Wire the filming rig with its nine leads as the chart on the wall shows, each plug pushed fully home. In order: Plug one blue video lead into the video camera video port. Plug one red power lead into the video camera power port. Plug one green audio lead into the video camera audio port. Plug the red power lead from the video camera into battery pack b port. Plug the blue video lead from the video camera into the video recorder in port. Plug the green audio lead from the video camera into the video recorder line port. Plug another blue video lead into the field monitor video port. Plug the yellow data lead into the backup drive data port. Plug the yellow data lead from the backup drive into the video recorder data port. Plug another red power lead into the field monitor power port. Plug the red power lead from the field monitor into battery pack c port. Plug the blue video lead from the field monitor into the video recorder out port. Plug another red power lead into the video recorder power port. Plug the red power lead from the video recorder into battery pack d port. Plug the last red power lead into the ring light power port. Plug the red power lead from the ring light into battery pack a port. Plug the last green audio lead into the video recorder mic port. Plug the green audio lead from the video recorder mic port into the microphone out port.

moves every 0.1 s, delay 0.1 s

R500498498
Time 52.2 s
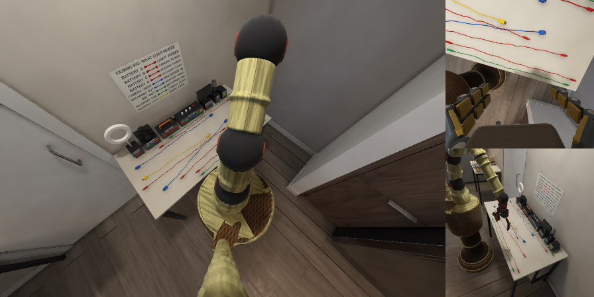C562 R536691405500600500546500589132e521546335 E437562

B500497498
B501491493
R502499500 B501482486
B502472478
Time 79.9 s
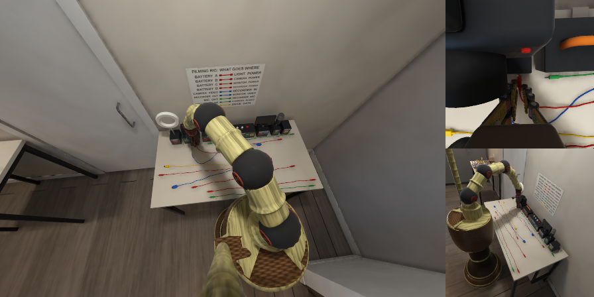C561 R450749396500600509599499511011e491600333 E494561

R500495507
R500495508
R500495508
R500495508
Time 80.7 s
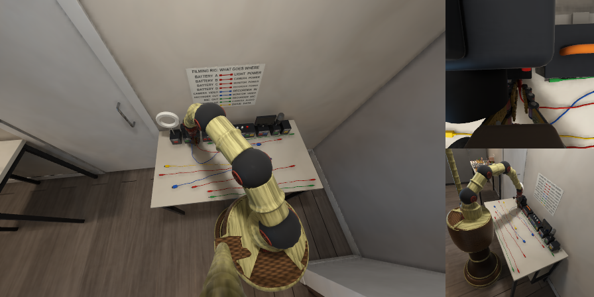C561 R450748399499600508599500511011e492602335 E494561

R500495505502501500500
hold
hold
R501497502502500501510
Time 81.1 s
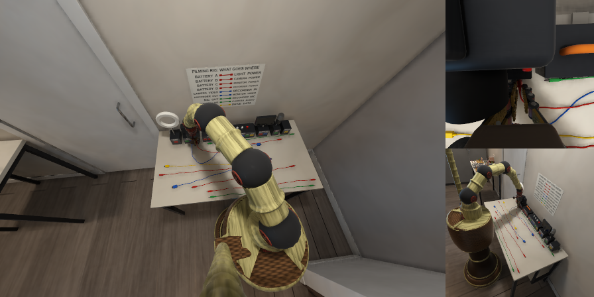C561 R450748399500600508599499511011e492602335 E494561

R501498499502500501509
R501498498502501500500
R501498497
hold
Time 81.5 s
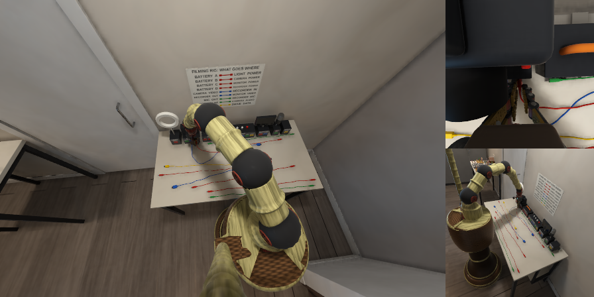C561 R450749398500600510599499511011e491601333 E494561

hold
hold
R501498498
hold
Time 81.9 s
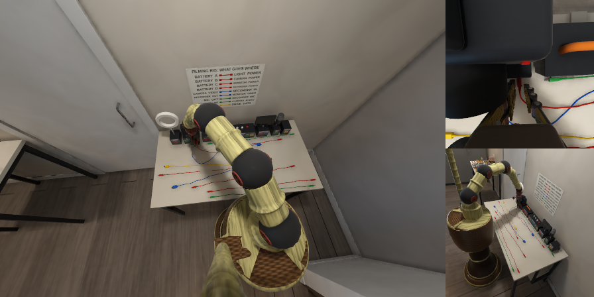C561 R450749398500599510599499510020e491601333 E494561

R501498499
hold
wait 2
R502493496
R504487492500500500486
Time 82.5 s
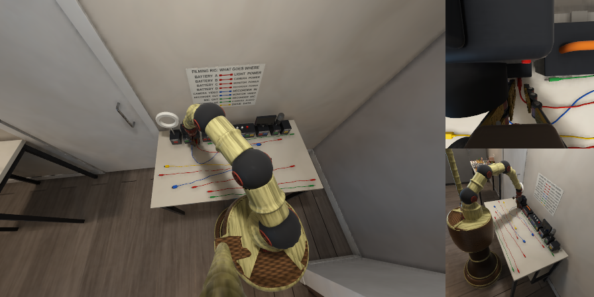C561 R450749397500599510599499510020e491601333 E494561

R514480490
R527479490498500500500
R542484495497499500500
R554493499496499500500
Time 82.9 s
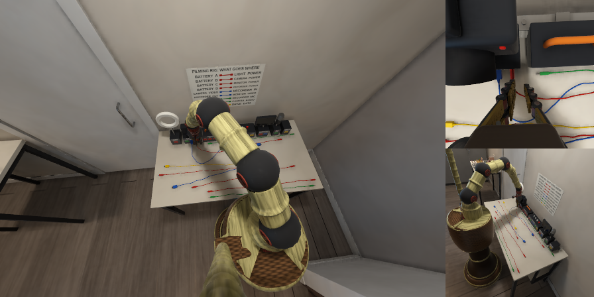C561 R458741394499600509599500511019e495593331 E494561

R558498501496500500500
R556499502496500499500
R545505505
R532511510498500499500
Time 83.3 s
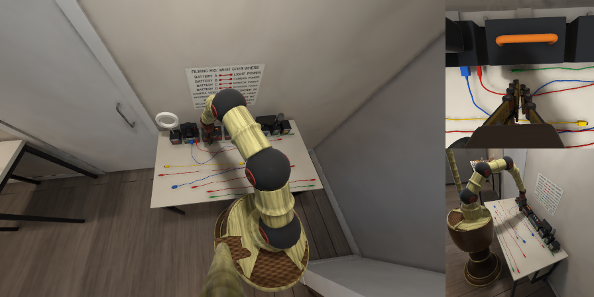C561 R480741395499600504599500512002e507588334 E494561

R519514512
R511513512
R505509506
R502504501
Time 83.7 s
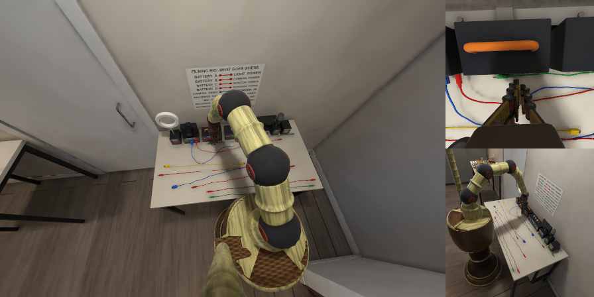C561 R487747400500600502599500512002e512593339 E494561

hold
R501499498
hold
hold
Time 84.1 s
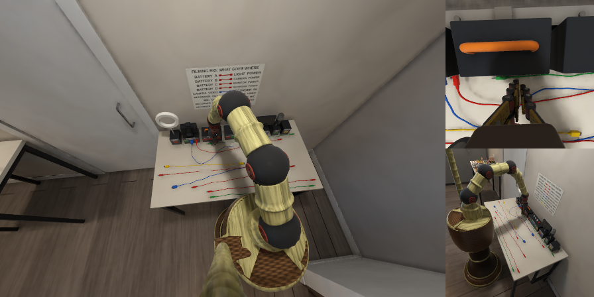C561 R487748400500600503599500512002e512594340 E494561

hold
hold
hold
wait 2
R501505502
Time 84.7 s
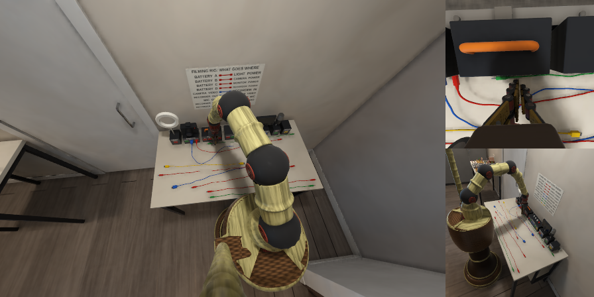C561 R487748400500600503599500512002e512594340 E494561

R501512504
R501516504
R501516502
R501512500
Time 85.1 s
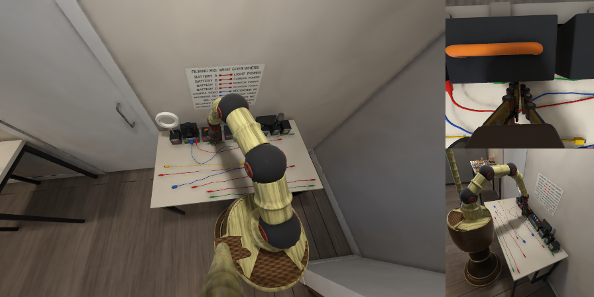C561 R487754402500600502599500512002e511599342 E494561

R502507497
R502501494
R502500489
R502499486
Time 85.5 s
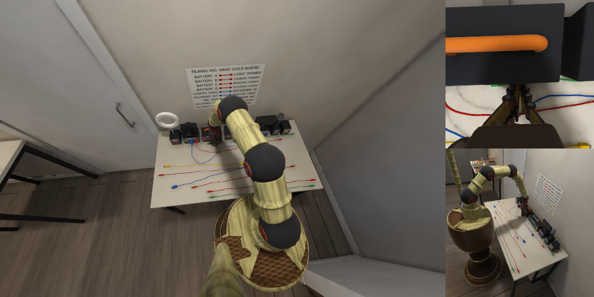C561 R488757400500600503599500512002e511602342 E494561

R502498486
R502498491
hold
hold
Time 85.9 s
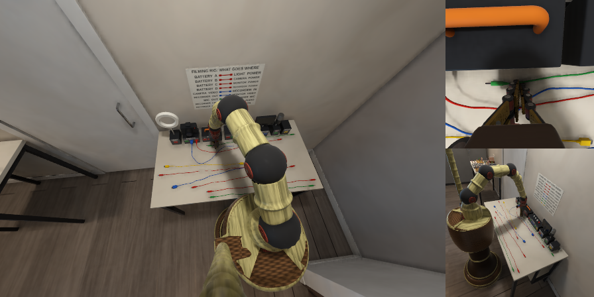C561 R488757396500600503599500512002e511600341 E494561

hold
hold
R501491499
R501482499
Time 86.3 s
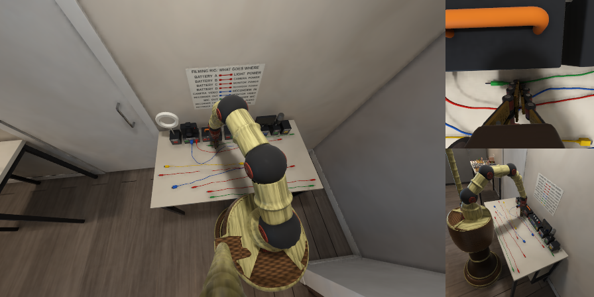C561 R488757396500600503599500512002e511600341 E494561

R500470499501496500500
R500464497501491500518
R499468498501483500500
R498478498500477500500
